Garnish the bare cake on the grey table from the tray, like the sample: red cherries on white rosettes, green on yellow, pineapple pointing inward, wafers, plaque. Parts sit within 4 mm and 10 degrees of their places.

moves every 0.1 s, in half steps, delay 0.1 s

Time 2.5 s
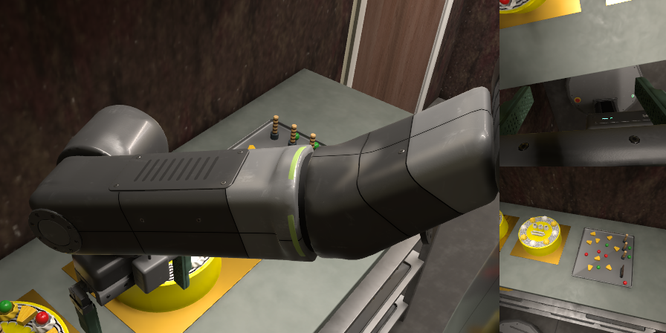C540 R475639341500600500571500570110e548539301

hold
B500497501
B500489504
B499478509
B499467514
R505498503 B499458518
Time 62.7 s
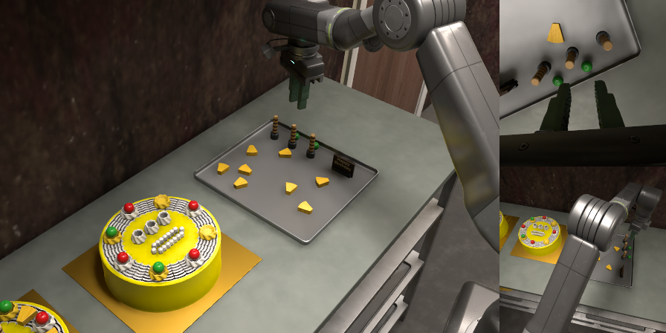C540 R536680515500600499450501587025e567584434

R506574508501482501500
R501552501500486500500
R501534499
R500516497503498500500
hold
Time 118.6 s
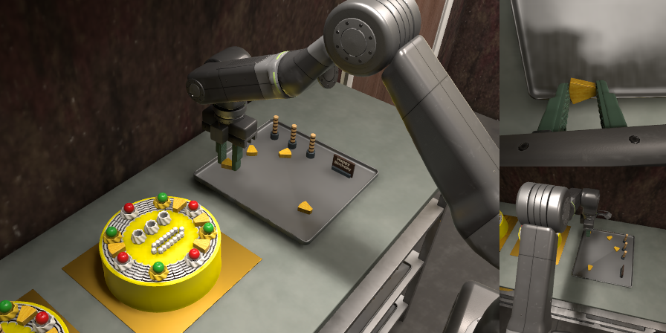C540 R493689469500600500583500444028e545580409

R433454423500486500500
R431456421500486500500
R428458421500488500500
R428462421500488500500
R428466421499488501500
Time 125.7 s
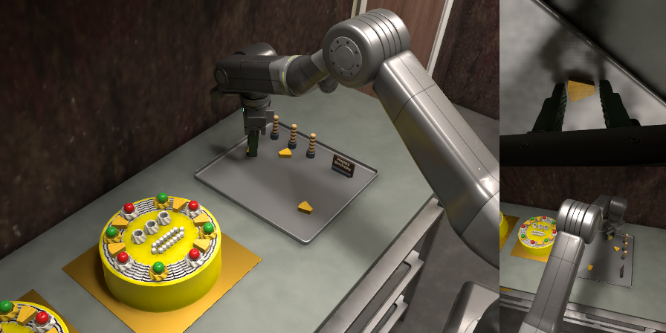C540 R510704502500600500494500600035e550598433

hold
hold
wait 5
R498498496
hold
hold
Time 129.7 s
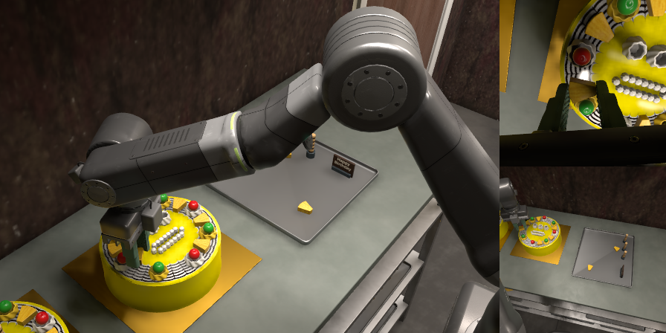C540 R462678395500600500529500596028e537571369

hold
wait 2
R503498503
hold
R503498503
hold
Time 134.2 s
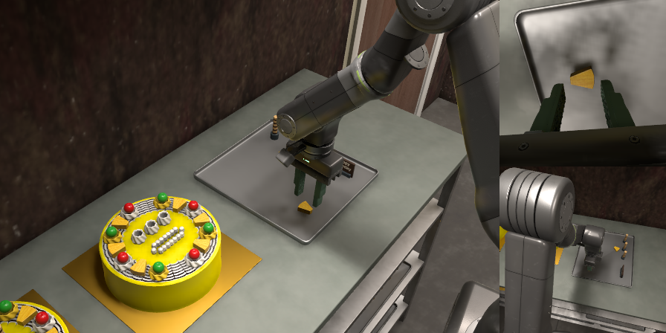C540 R539697454499600500426500567038e565563407

hold
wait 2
R500498497
R498498496
hold
R500500497
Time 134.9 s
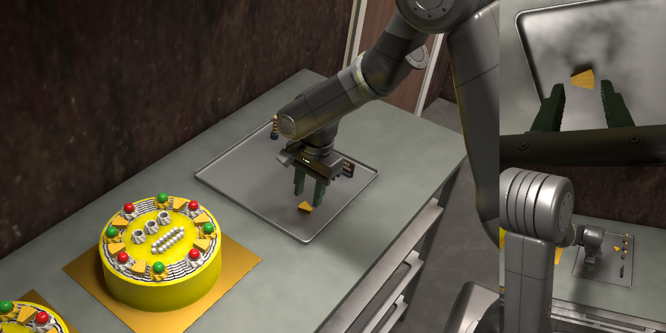C540 R539697454499600500426500568038e565562407

hold
hold
R501514499
R501528499
R501530499
R501522499500500500490
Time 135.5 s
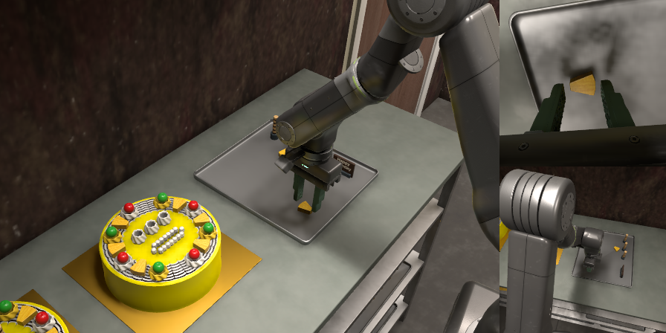C540 R539702454500600500426500568038e562565409

R503514497
R501508499
hold
hold
hold
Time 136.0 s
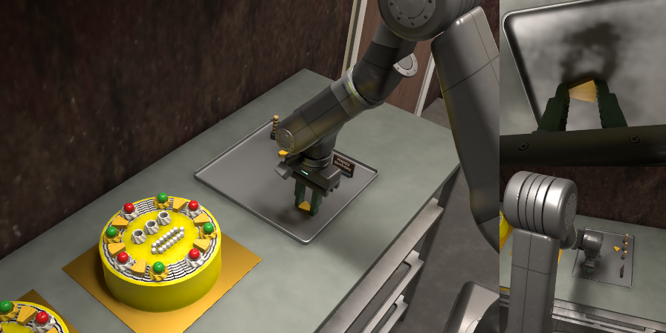C540 R539704453500600500426500568028e561567410

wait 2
R499484499
R494468497
R473456491500504500500
R449452485500510500500
R426448480500512500500
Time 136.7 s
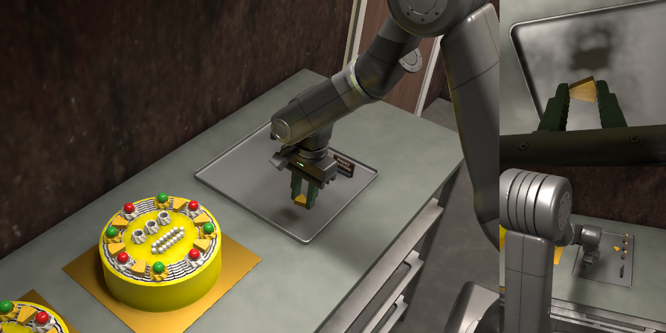C540 R535697452500600500428500569028e563564407

R413448476500510500500
R407450473500510500500
R404452473500512500500
R403454475500512500500
R402456473500510500500
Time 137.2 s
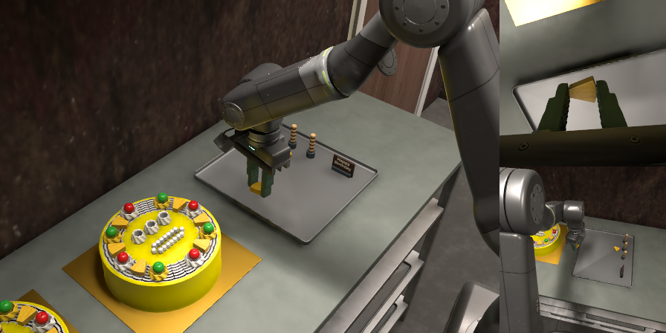C540 R510684446500600500436500577028e558562397

R402460473500510500500
R402464473499510501500
R399468473499510501500
R397472472500512500500
R397478472501512501500
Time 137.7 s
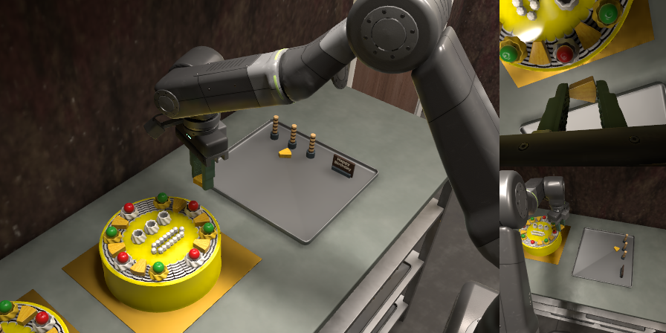C540 R479673438501600500445501583028e545569391

R399488473500510503500
R414506477499510501500
R434522482500510500500
R460528490501508501500
R484526496
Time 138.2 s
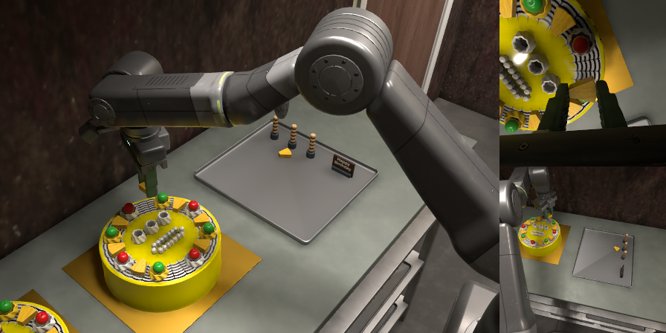C540 R459675433501600500452500588028e534580389

R499514499
R503504500
R503500500
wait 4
R504498501
hold
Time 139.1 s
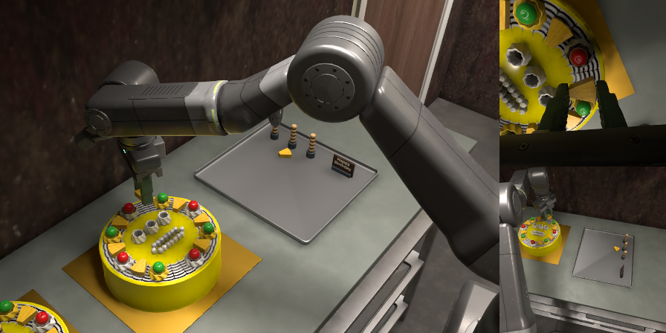C540 R458678433500600500453500588028e532583389

hold
hold
R503514500
R504530498
R503534500
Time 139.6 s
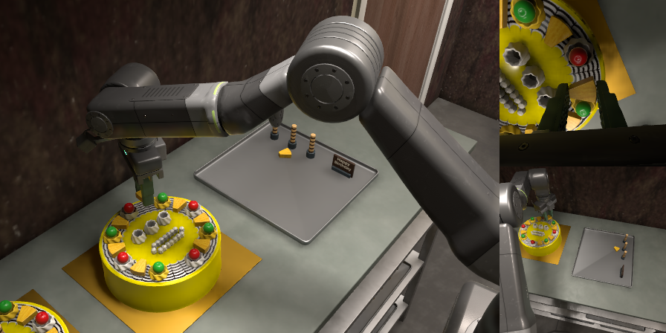C540 R459682433500600500453500588028e531584389

R503524500
R503514500
R503506500500500500506
R501502499
hold
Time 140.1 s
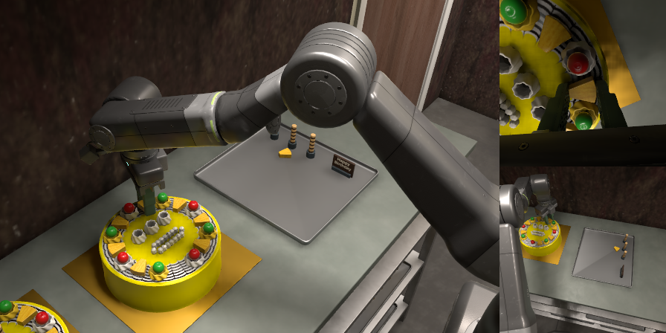C540 R459686433500600500453500588032e530585390

hold
hold
hold
R501482501
R504466504500504500500
R517450514500522500500
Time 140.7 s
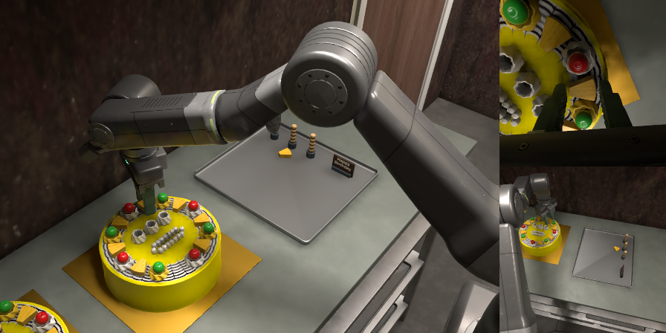C540 R459683433500600500454500589034e531584390

R532442527500540500503
R554452548499548501500
R573472566500550500500
R581490577500550500500
R583502578500548500500
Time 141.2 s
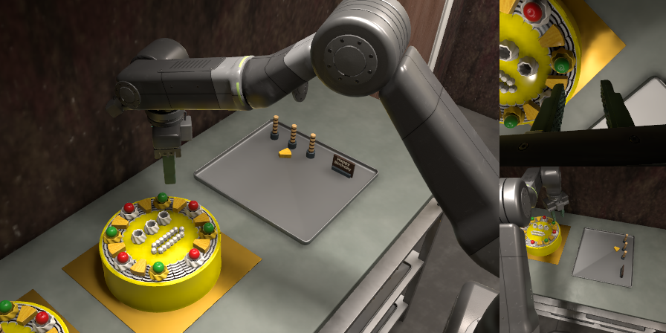C540 R474673447500600500495500600037e541575396

R583510575500548500500
R583516575500550500500
R581520574500550500500
R581522574501548499500
R579526574501548499500
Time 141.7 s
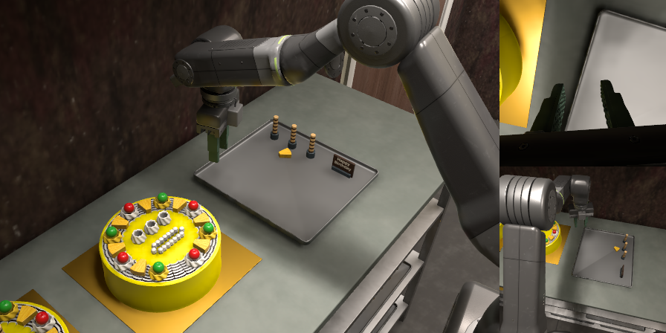C540 R496678468500600500541500591037e550574408

R580528573500548500500
R580532573500548500500
R578534571500550500500
R577538570501550499500
R576538569501548499500
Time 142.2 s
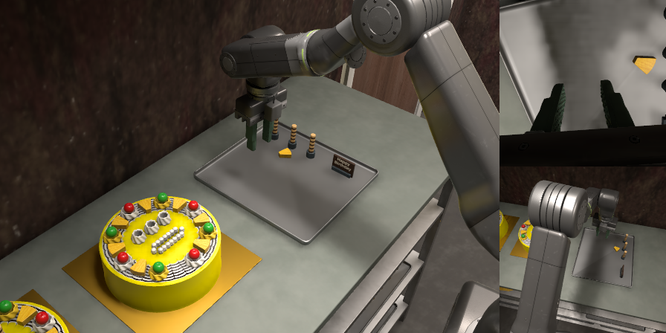C540 R515686486500600499575501566037e556577419

R565538559500548500500
R552536547501546501500
R535530530503532500500
R520522516501518499500
R507510507
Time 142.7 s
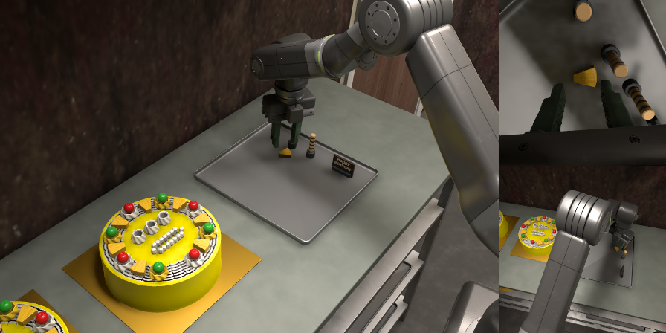C540 R530697500500600500594500533037e561584431

hold
R500498497
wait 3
R501498496
R500498494
hold
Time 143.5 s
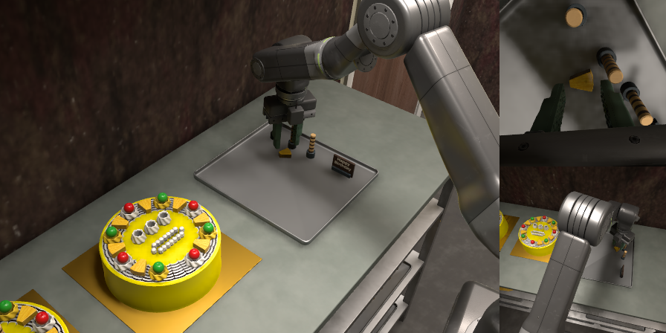C540 R530697500500600500595500533037e561585431

hold
hold
R500512497
R500526497
R500530497
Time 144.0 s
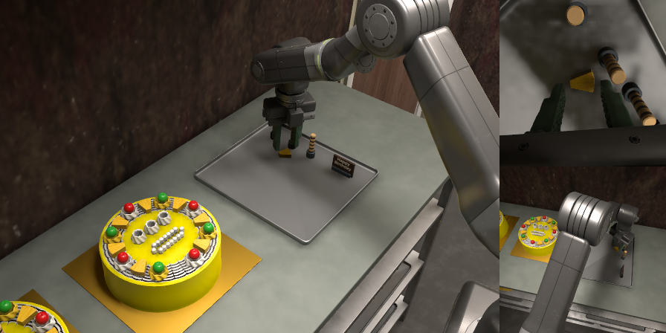C540 R530699500500600500595500533037e561585431

R500524497500500500490
R500514497
R500506497
hold
hold
hold
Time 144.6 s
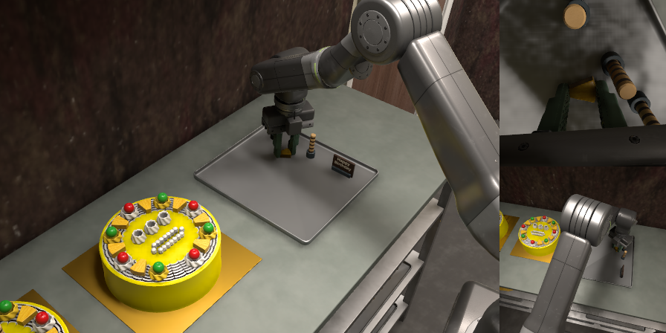C540 R529704500500600500595500533028e559588433

hold
R500486497
R498472493500504500500
R488460475500516500500
R477456451500526500500
R467454430500532500500
R459456418500534500500
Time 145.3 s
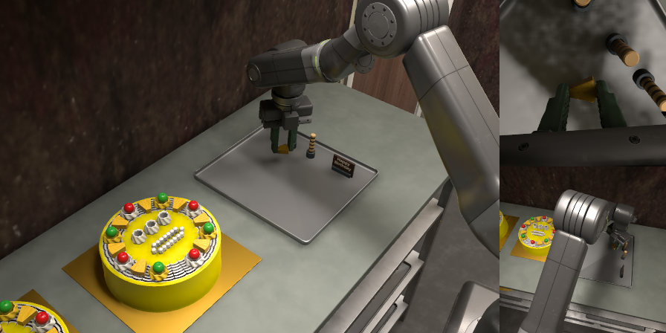C540 R526696493500600500598500519028e559580425

R456460412500534500500
R456462409500532500500
R456464409500532500500
R456466409500532500500
R456470409500534500500
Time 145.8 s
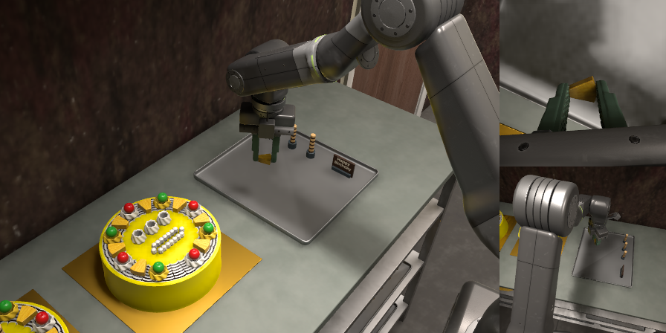C540 R514685469500600500599500488028e556569408

R456470409499534501500
R456472409499532501500
R455472408500532500500
R455476408500532500500
R455476408500534500500
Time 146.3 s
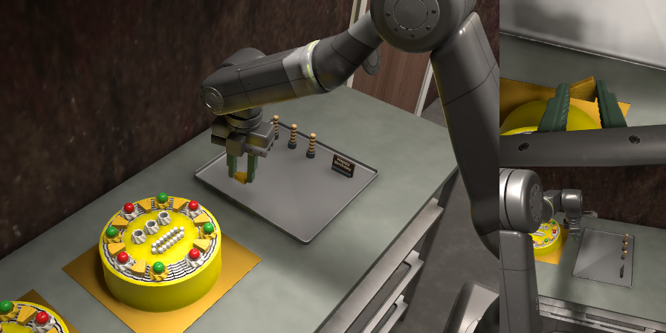C540 R501678444500600501591500458028e555562392

R455478408499534501500
R455480408499532501500
R455484408500532500500
R455486408500534500500
R456492406499534501500
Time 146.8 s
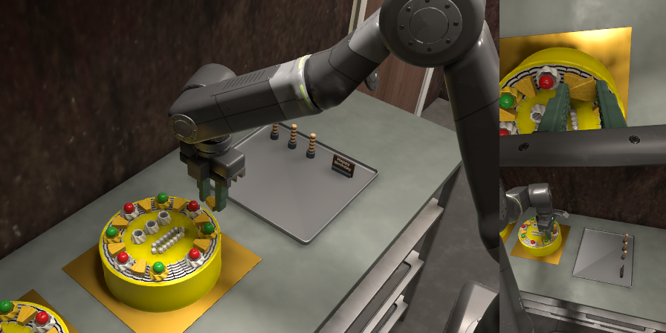C540 R490673422500600501575500434028e553560381

R456498409499532501500
R461508422500532500500
R468516437500532500500
R482522461499522501500
R492522482499512501500
